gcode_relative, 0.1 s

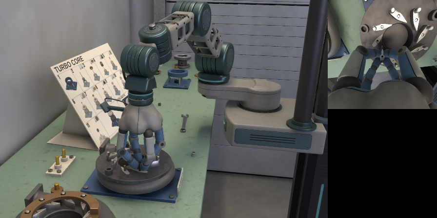R 371 478 94, 0 0 -100, -81 -59 0, 14, tips 0 -17 156, 16 0 157, 0 17 156, -18 0 156. Base. Camera 160 1299 555, 17 -92 -35, -98 -19 1

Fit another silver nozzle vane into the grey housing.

G91 G1 X0.1 Y0.2 Z-2.4 A0.0 B0.0 C0.0 S0.5
